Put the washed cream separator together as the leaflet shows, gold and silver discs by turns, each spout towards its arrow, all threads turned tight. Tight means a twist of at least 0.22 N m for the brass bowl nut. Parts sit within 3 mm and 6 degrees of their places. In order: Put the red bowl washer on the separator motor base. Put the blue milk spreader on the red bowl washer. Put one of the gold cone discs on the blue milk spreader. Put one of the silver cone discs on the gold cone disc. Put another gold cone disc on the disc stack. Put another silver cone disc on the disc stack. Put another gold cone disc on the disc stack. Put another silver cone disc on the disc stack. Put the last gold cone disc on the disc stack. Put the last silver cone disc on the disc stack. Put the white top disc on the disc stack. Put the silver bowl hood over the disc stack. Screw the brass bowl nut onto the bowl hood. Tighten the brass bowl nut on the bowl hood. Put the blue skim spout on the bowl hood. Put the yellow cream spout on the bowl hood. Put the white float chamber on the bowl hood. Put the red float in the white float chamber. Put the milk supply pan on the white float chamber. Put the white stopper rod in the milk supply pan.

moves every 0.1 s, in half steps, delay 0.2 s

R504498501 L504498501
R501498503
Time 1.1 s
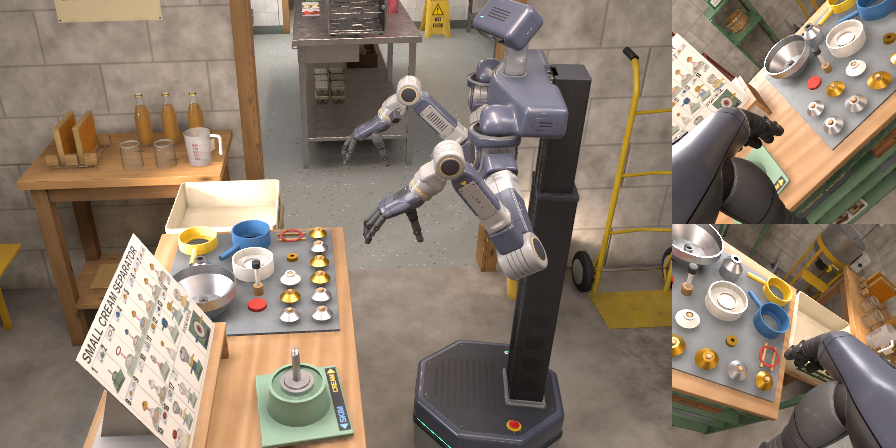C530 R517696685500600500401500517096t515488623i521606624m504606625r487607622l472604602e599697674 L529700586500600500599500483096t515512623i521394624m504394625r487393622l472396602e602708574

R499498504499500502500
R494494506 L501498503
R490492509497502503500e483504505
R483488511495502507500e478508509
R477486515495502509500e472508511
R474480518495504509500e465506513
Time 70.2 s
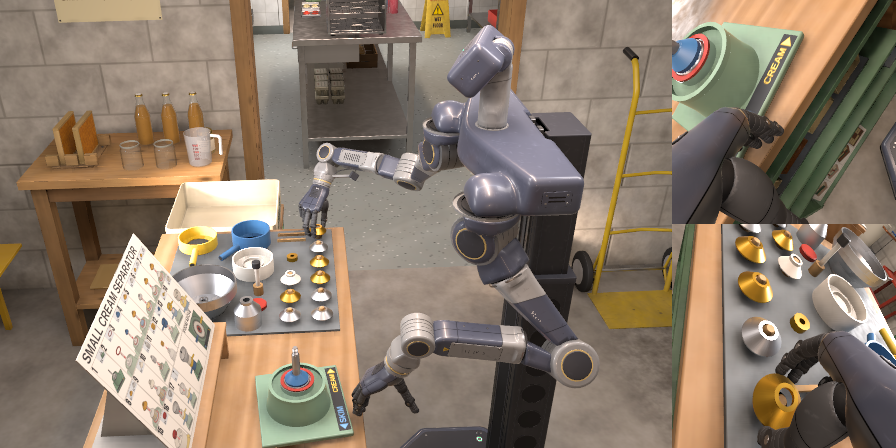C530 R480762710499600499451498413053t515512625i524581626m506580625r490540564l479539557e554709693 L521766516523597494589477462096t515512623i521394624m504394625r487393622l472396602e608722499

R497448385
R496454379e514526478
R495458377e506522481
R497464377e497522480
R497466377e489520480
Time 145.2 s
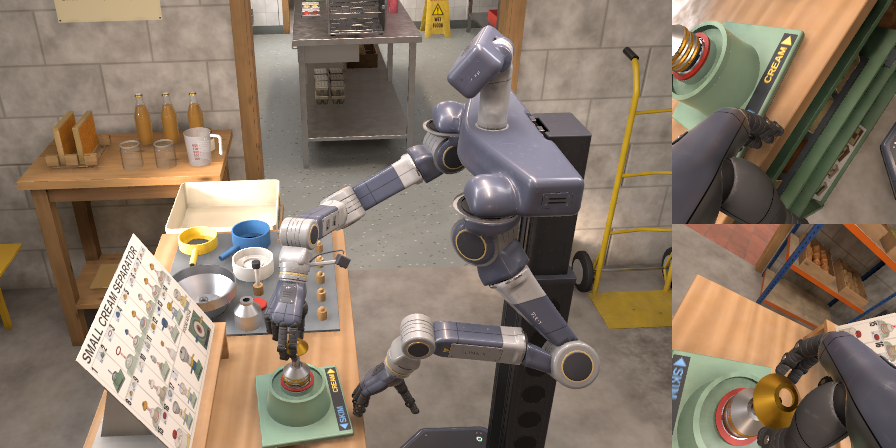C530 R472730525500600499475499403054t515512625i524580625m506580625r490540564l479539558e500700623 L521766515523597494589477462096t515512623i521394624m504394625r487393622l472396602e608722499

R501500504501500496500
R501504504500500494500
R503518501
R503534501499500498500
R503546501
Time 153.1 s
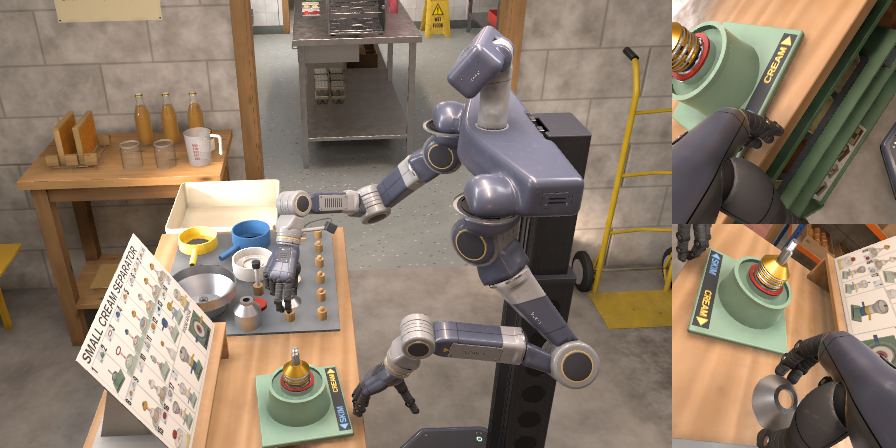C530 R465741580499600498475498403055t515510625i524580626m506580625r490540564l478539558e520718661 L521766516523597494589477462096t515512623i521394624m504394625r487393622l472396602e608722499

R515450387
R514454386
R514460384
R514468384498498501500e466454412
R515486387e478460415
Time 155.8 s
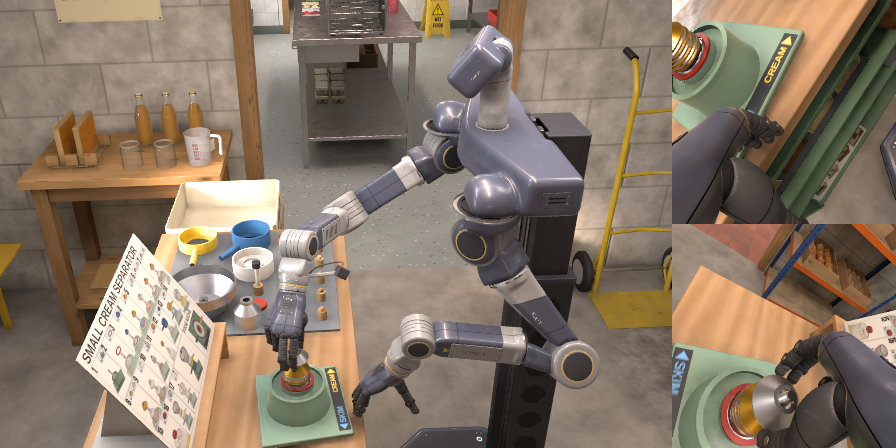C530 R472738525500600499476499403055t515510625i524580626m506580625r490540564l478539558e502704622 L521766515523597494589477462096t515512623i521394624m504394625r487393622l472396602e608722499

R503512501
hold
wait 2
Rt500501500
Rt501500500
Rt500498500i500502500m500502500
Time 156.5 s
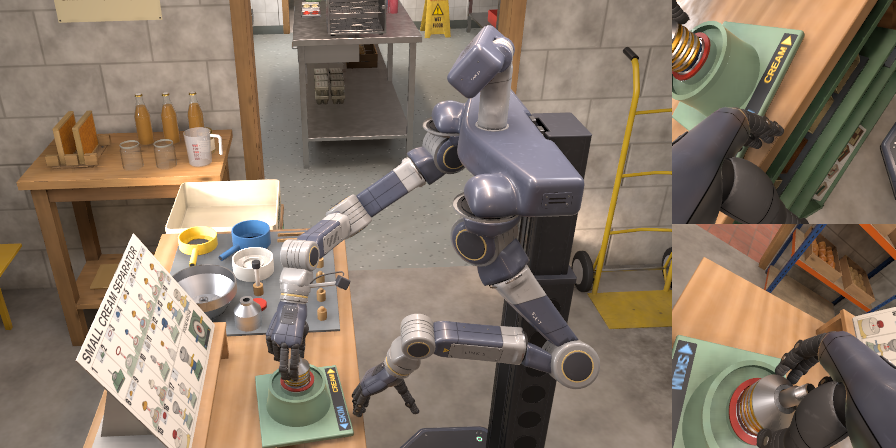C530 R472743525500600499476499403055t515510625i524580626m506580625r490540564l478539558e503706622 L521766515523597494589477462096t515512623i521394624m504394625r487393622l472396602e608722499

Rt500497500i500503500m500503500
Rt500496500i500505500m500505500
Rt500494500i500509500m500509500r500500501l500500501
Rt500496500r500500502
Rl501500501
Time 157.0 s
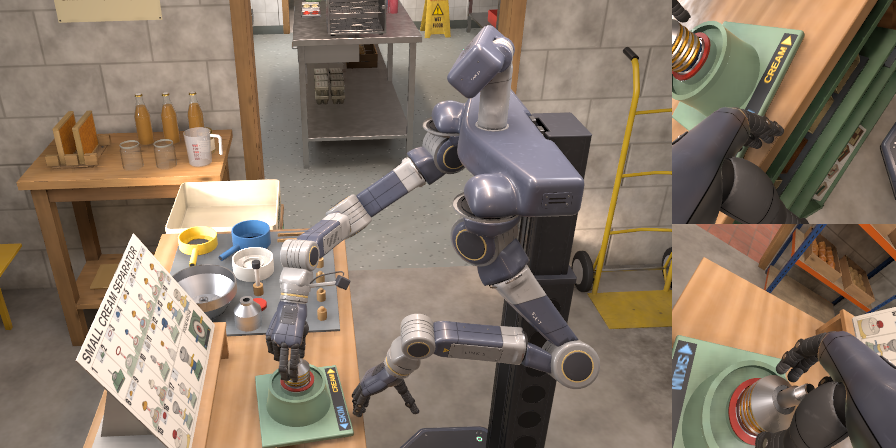C530 R472743525500600499476499403062t515507625i524584626m506584625r490540564l478539558e503706622 L521766515523597494589477462096t515512623i521394624m504394625r487393622l472396602e608722499

Rl501500501
hold
R501486502
R501466502
R503440508e483474506
R502416518e479466511
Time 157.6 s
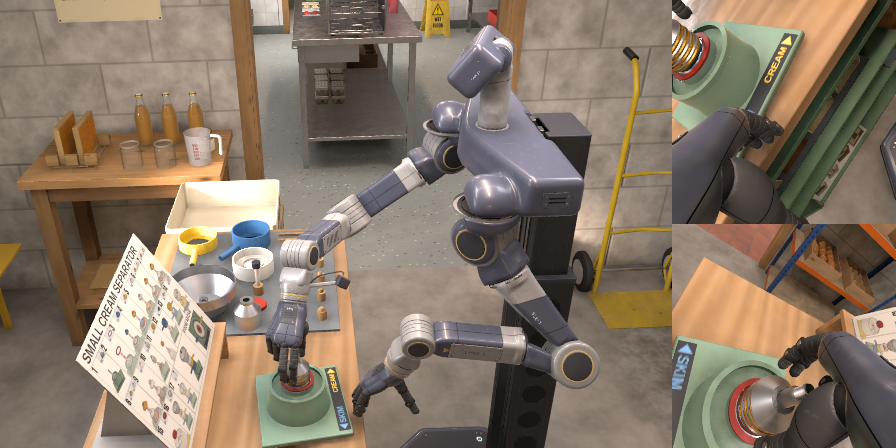C530 R472742525500600499476499403072t515503625i524590626m506590625r490540566l479539559e503706622 L521766515523597494589477462096t515512623i521394624m504394625r487393622l472396602e608722499

R497416547e481474532
R494438589e492494564
R491466619e506516589
R491488632e521528594
R492506633e533534592
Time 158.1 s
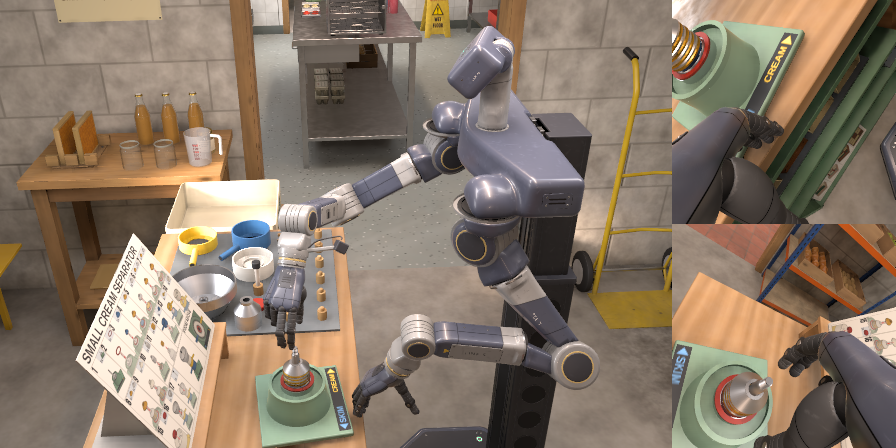C530 R470723538499600498476498403072t515503625i524590626m506590625r490540566l479539559e500702635 L521766515523597494589477462096t515512623i521394624m504394625r487393622l472396602e608722499

R491516632e542534589
R491522630e551534582
R491528630e556534574
R492532629e560532566
R492536627e561528558
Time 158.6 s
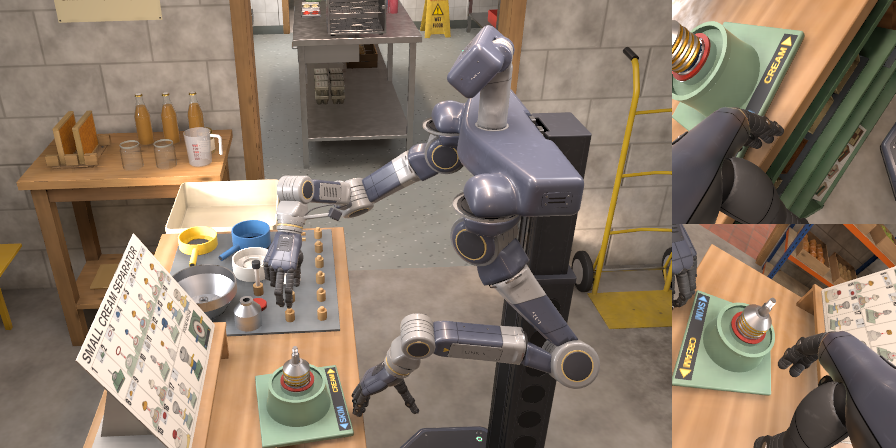C530 R468725570499600498475498403072t515503625i524590626m506590625r490540566l479539559e509709655 L521766516523597494589477462096t515512623i521394624m504394625r487393622l472396602e608722499

R491538625e561524549
R491540623e558522542
R491544623e556518536
R492548621e550512530
R491550619e544508525
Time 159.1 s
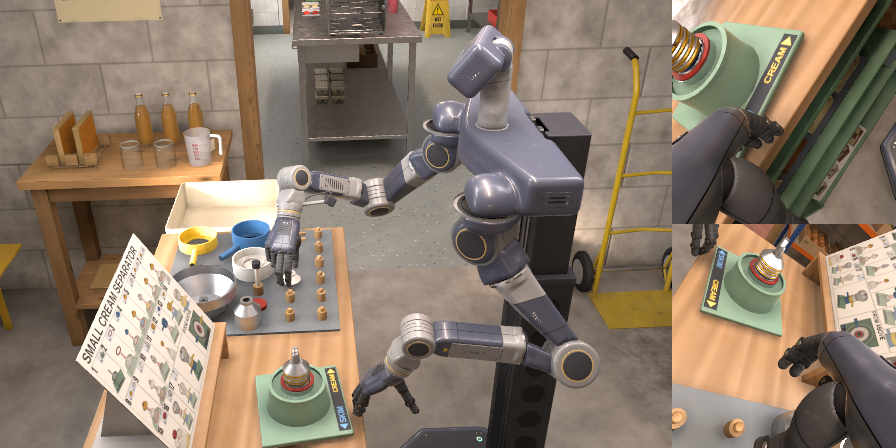C530 R465735604499600498476498403072t515503625i524590626m506590625r490540566l479539559e526717670 L521766516523597494589477462096t515512623i521394624m504394625r487393622l472396602e608722499

R492554616e537506521
R492560610e529504518
R493566599e523502511
R494566571e514504504
R497562535e509508495
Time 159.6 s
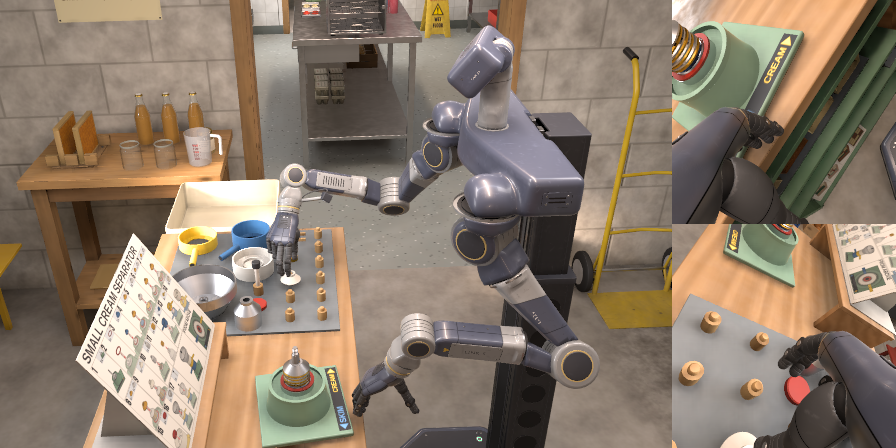C530 R462750637500600498476498403072t515503625i524590626m506590625r490540566l479539559e537720676 L521766516523597494589477462096t515512623i521394624m504394625r487393622l472396602e608722499

R501554510e508510491
R503548501e507510489
R502534499e504506492
hold
R502502499500502500500
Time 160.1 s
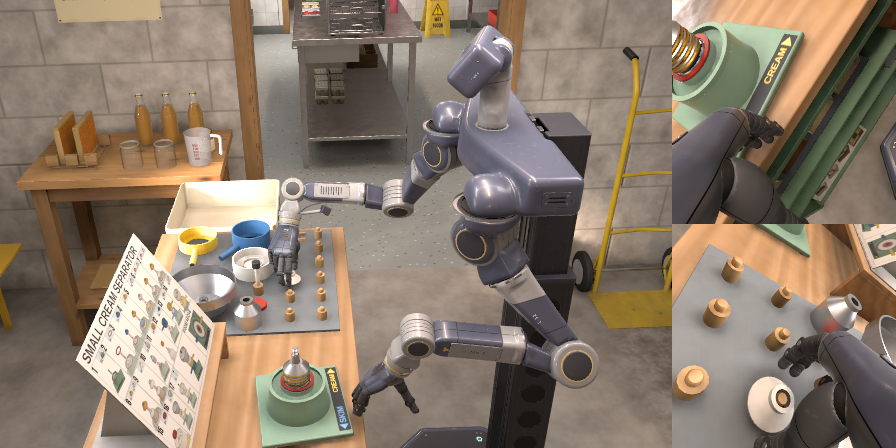C530 R461767647500600498476498403072t515503625i524590626m506590625r490540566l479539559e540722675 L521766516523597494589477462096t515512623i521394624m504394625r487393622l472396602e608722499

hold
hold
hold
hold
R499496498
hold
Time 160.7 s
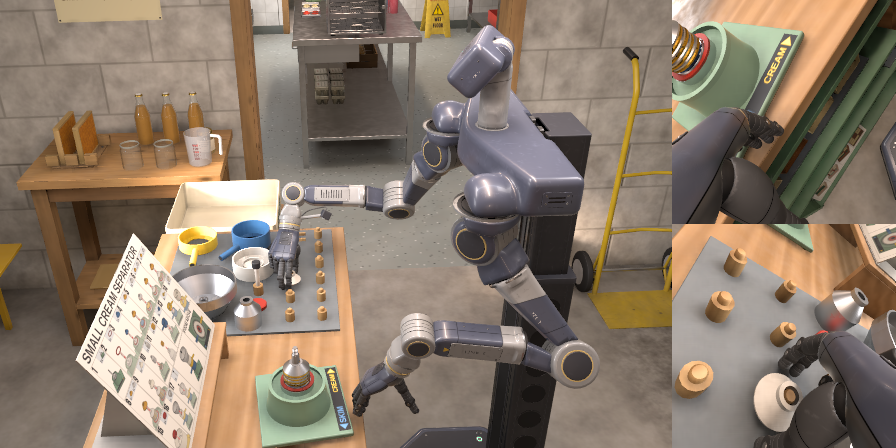C530 R461768647500600498475498403072t515503625i524590626m506590625r490540566l479539559e540722675 L521766516523597494589477462096t515512623i521394624m504394625r487393622l472396602e608722499

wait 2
R504500499t500506500i500492500m500492500
Rt500509500i500489500m500489500
R502500499501500502500t500509500m500495500
Rt500502500m500496500
Rt500497500i500499500
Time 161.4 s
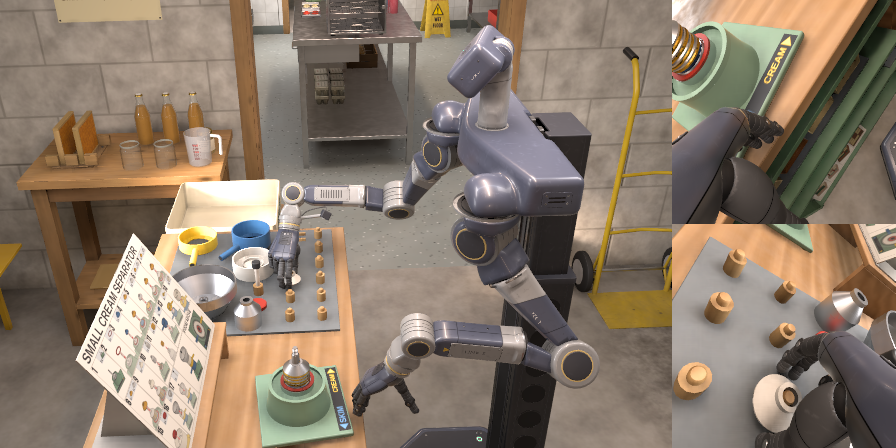C530 R461768646500600498475498403057t515510625i524581626m506582626r490540566l479539559e540722675 L521766516523597494589477462096t515512623i521394624m504394625r487393622l472396602e608722499

Rt500499500m500498500
Ri500499500r500500499l500500499
Rr500500498
Rt500502500i500499500l500500498
hold
hold
Ri500499500
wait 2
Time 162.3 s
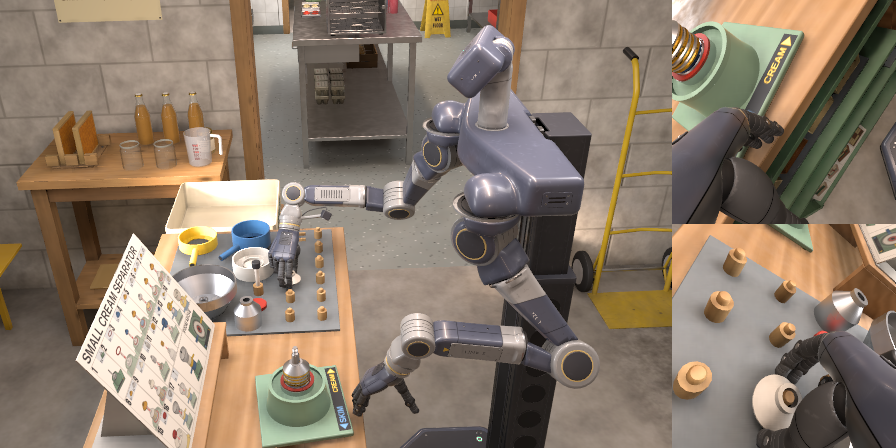C530 R461768646499600499475498403055t515510625i524579626m506580626r490540564l479539557e541722675 L521766516523597494589477462096t515512623i521394624m504394625r487393622l472396602e608722499

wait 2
R502478499
R503456495
R505436471
R506426443
R508428417
R511436399e474494492
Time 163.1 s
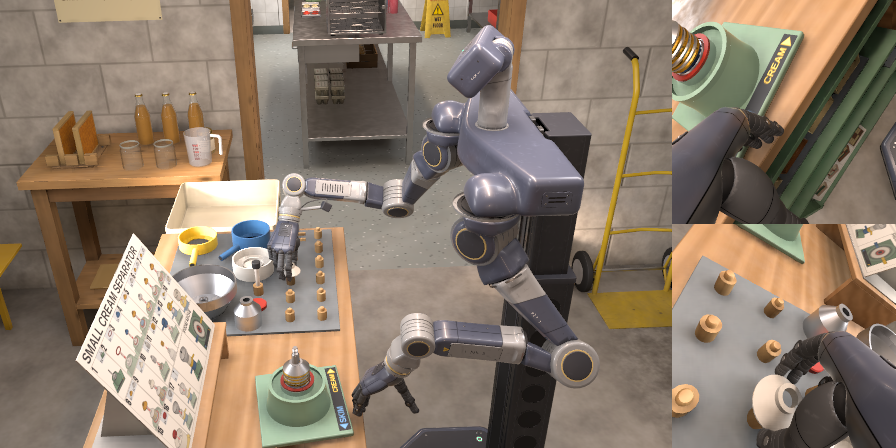C530 R462758642499600499475498403055t515510625i524579626m506580626r490540564l479539557e540722675 L521766516523597494589477462096t515512623i521394624m504394625r487393622l472396602e608722499

R511444389e468492487
R513450386e462492481
R513454386
R513458386
R512460384
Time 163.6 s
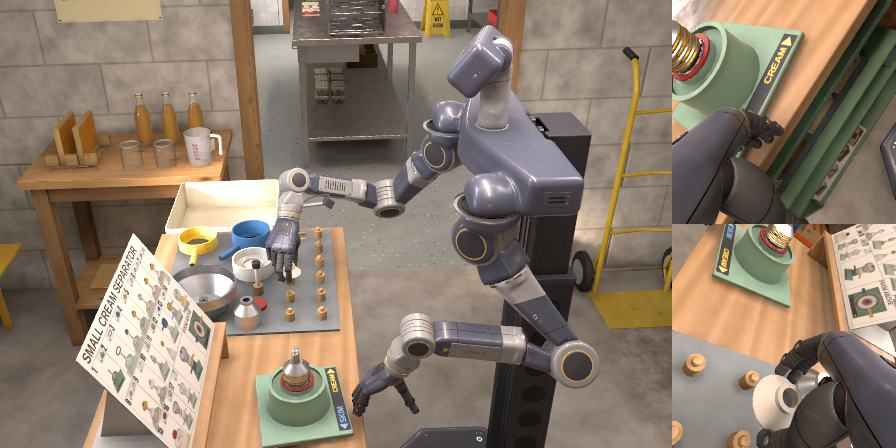C530 R464742614499600499475499403055t515510625i524579626m506580626r490540564l479539557e532720672 L521766516523597494589477462096t515512623i521394624m504394625r487393622l472396602e608722499

R511462382
R512464384e439472457
R512466384
R511468382
R513470382
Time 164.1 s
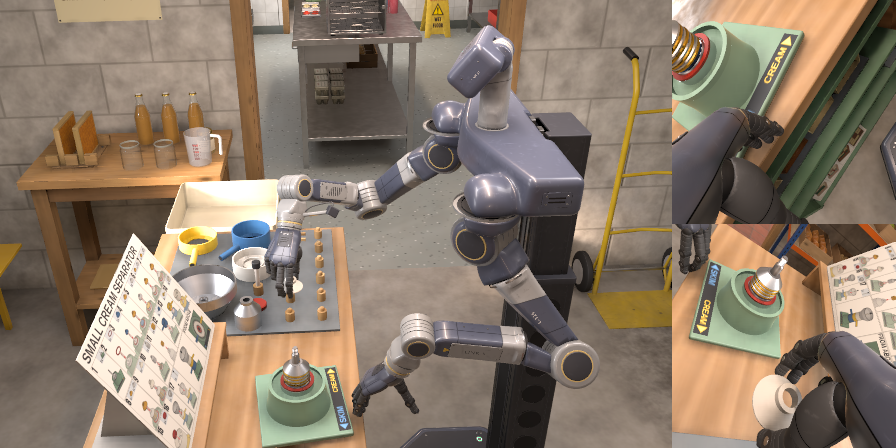C530 R467731579499600499475499403055t515510625i524579626m506580626r490540564l479539557e514713659 L521766516523597494589477462096t515512623i521394624m504394625r487393622l472396602e608722499

R513474382501500502500
R513476382e454462420
R513480380e462460418
R513486382e473464412
R513500388e485472412
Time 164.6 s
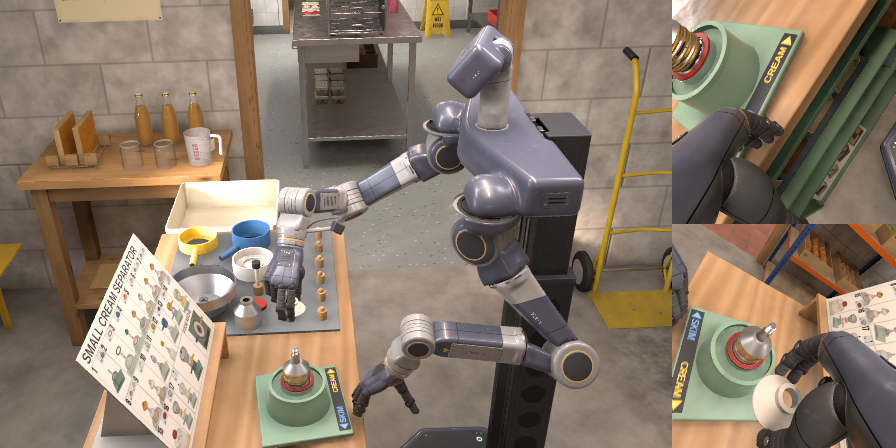C530 R470725549499600500475500403055t515510625i524579626m506580626r490540564l479539557e503706642 L521766515523597494589477462096t515512623i521394624m504394625r487393622l472396602e608722499

R511512401e495478422
R507528439
R501536478
R500526500
hold
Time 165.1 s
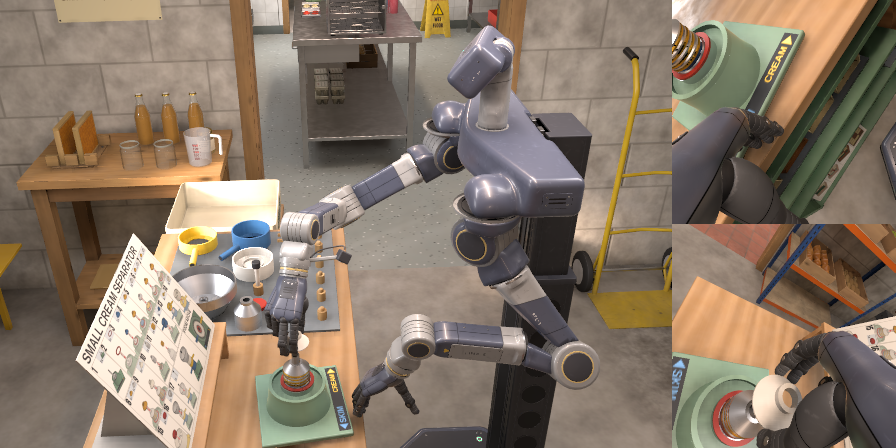C530 R472728524499600500475500403055t515510625i524579626m506580626r490540564l479539557e499699621 L521766515523597494589477462096t515512623i521394624m504394625r487393622l472396602e608722499

hold
R501500502
R501500502
R499502504498500501500
R500504506
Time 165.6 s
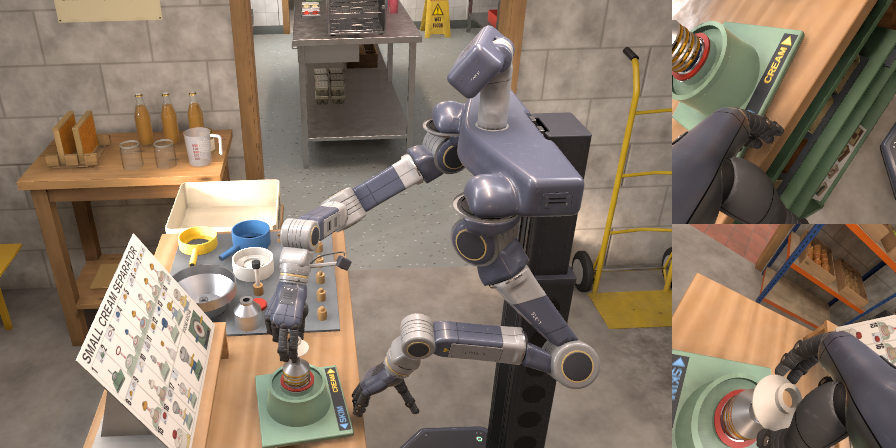C530 R472730524499600500475499403055t515510625i524579626m506580626r490540564l479539557e500700621 L521766515523597494589477462096t515512623i521394624m504394625r487393622l472396602e608722499

R500516506
R501528504t501501500
R503540501
R503544501
R503536503
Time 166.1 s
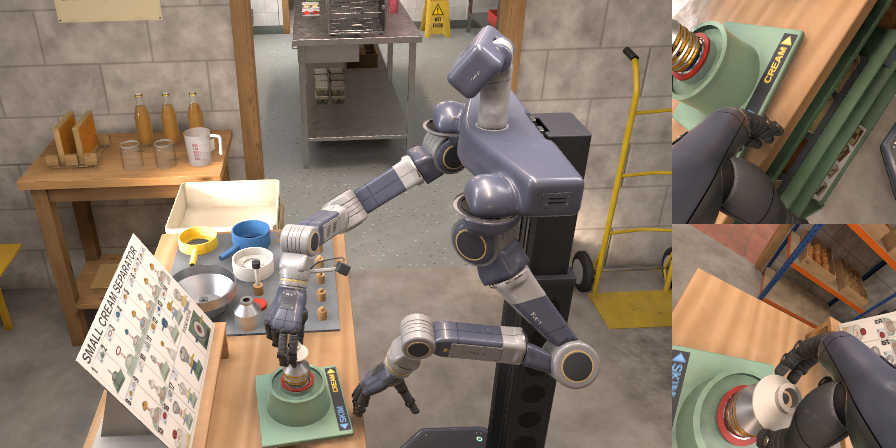C530 R471735525499600499475499403055t515510625i524579626m506580626r490540564l479539557e501703622 L521766515523597494589477462096t515512623i521394624m504394625r487393622l472396602e608722499

R503524503m500499500
hold
Rt500502500
R501498502
Ri499498500
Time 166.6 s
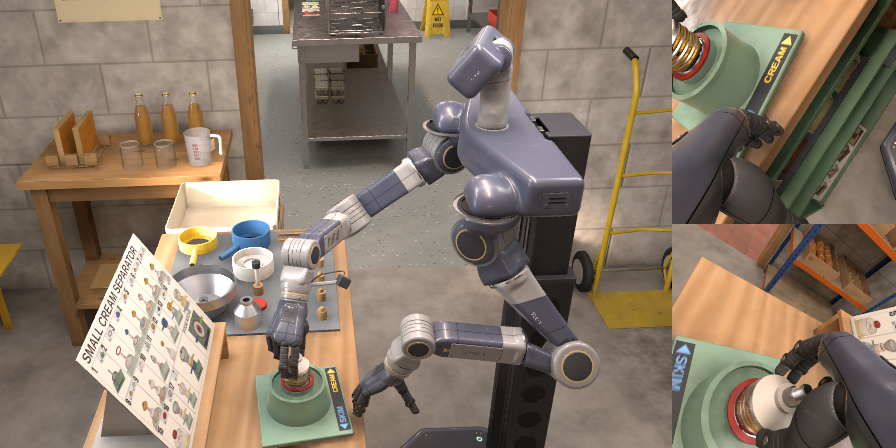C530 R472742525499600499475499403054t516510625i524579626m506579626r490540564l479539557e503706623 L521766515523597494589477462096t515512623i521394624m504394625r487393622l472396602e608722499

Rt500501500i500499500
hold
Rt500499500i500501500m500501500
R503498501t500498500i500503500m500503500
Rt500496500i500504500m500504500
Rt500493500i500509500m500509500
Rt500496500i500508500r500500501l500500501
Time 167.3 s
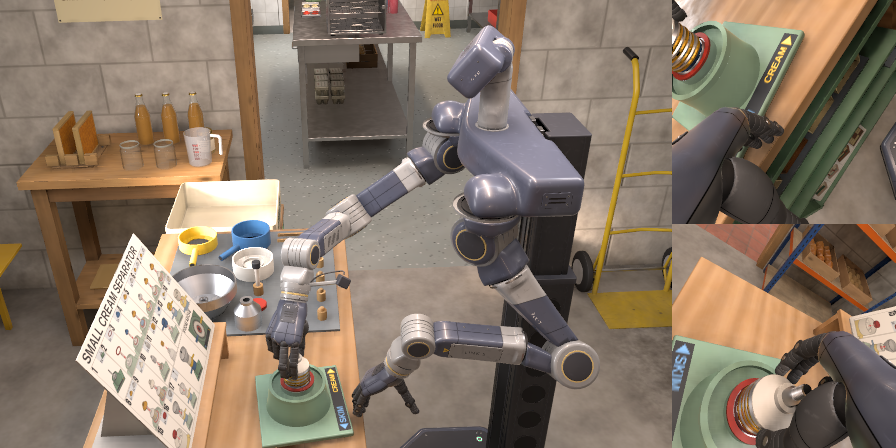C530 R471742525499600499475499403056t515509625i524580626m506581626r490540564l479539557e503706623 L521766515523597494589477462096t515512623i521394624m504394625r487393622l472396602e608722499

Rr500500502l500500502
hold
hold
R503496501
R503480501
R501458504
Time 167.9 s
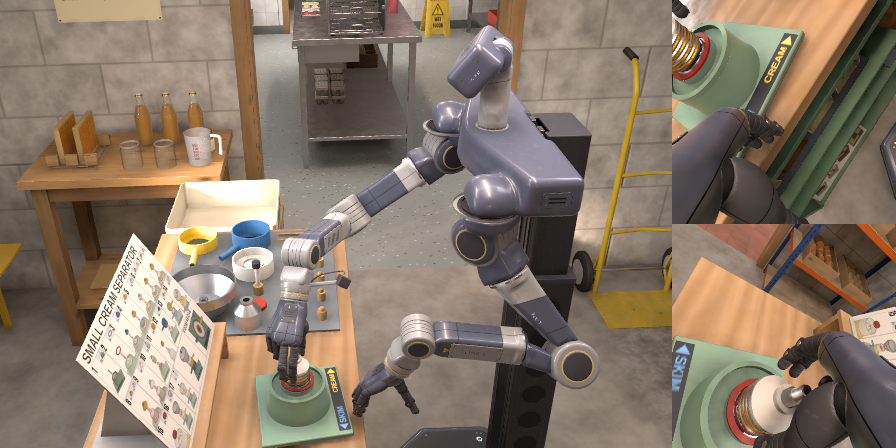C530 R471742525499600499475499403070t515504625i524589626m506589626r490540566l478539559e503706622 L521766515523597494589477462096t515512623i521394624m504394625r487393622l472396602e608722499

R497434511e480470504
R491420524
R477432556
R461452587
R453476606501500497500
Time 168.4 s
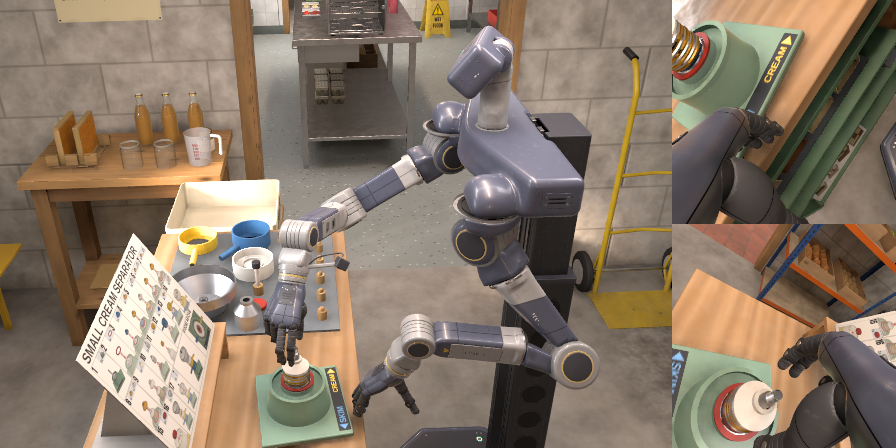C530 R470730527498600499475498403071t515504625i524589626m506589626r490540566l478539559e500701624 L521766515523597494589477462096t515512623i521394624m504394625r487393622l472396602e608722499

R453492611e504504568
R452506609e510506566
R451512607e514510561
R451520607e516512554
R451524607e516510549
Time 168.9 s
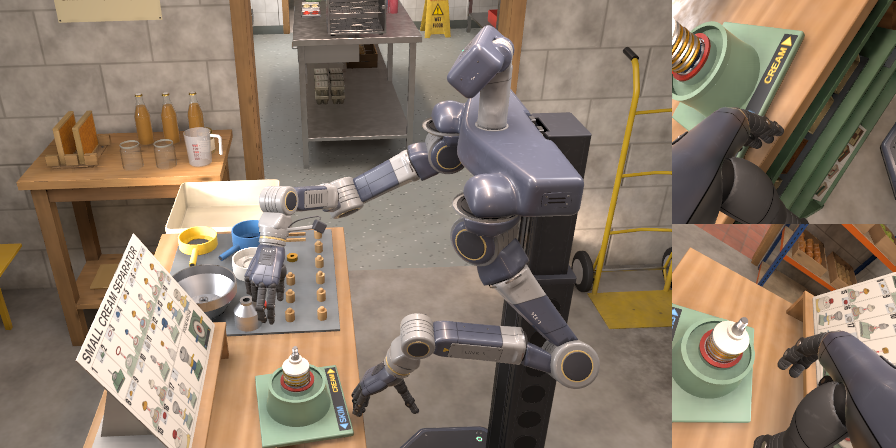C530 R458724554499600499475499403071t515504625i524589626m506589626r490540566l478539559e500702641 L521766516523597494589477462096t515512623i521394624m504394625r487393622l472396602e608722499

R453530606
R455536606
R454542602
R456548595502498499500
R465556579
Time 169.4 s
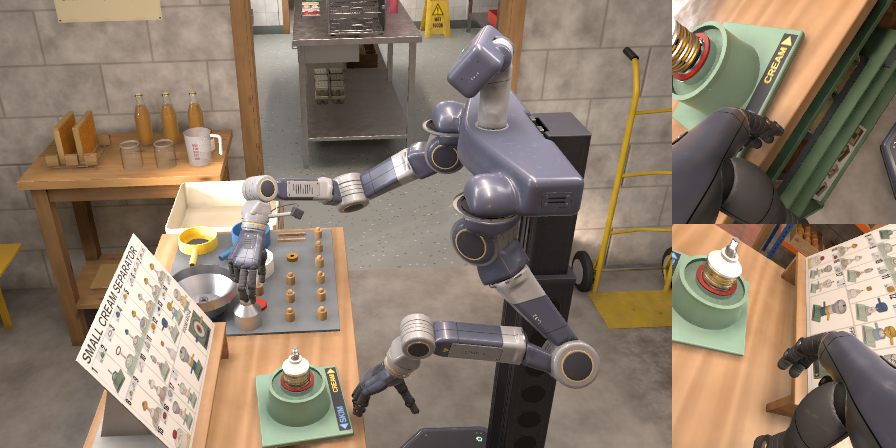C530 R444731583499600499475499403071t515504625i524589626m506589626r490540566l478539559e505705654 L521766516523597494589477462096t515512623i521394624m504394625r487393622l472396602e608722499

R475560559
R487554532
R497542511e504508501
R503522501
hold
